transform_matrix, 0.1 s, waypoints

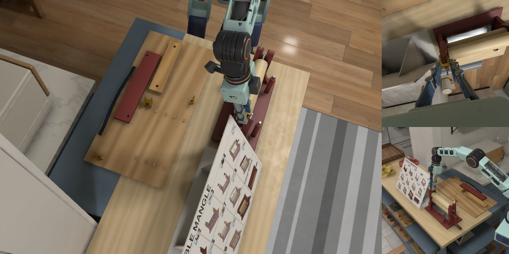R 697 27 206, 6 27 -96, -97 26 1, 26. Base. Camera 1169 -136 1108, -42 2 -91, -8 100 5
matrix: -0.248 -0.967 0.063 0.697 -0.927 0.256 0.273 0.027 -0.280 0.010 -0.960 0.206; gripper: 0.026
base: 0.000 0.000 0.000

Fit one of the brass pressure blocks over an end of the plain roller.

matrix: -0.247 -0.966 0.071 0.696 -0.928 0.257 0.271 0.026 -0.280 0.001 -0.960 0.195; gripper: 0.015
base: -0.001 -0.001 0.000
